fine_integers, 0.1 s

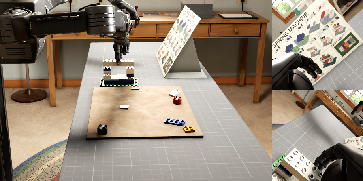R 426 68 104, -1 -1 -100, 6 100 -1, 26, tips 13 19 104, 19 58 105, 5 57 105, -8 36 47, -18 35 43. L 483 340 202, 0 0 -100, -100 1 0, 44, tips 13 -11 104, 20 -67 105, 5 -67 105, -9 -34 55, -18 -32 50. Base. Camera 392 -1668 565, 6 94 -32, 100 -6 0
42615,6838,10380,-912,-31293,136,2575,1314,1916,10437,1896,5760,10526,535,5741,10523,-811,3576,4667,-1827,3497,4253,48336,34049,20208,22125,-22251,45,4366,1320,-1095,10420,2016,-6710,10547,538,-6733,10515,-864,-3413,5533,-1790,-3243,4962,0,0,0

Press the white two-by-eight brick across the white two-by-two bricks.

42717,7154,10056,-739,-31315,32,1093,1568,4737,9405,1765,4299,10094,447,4309,9985,-821,3548,4689,-1783,3455,4329,48315,33987,20232,22118,-22253,45,4379,1306,-1106,10421,2012,-6745,10547,535,-6738,10511,-873,-3422,5491,-1756,-3251,4905,2,0,1
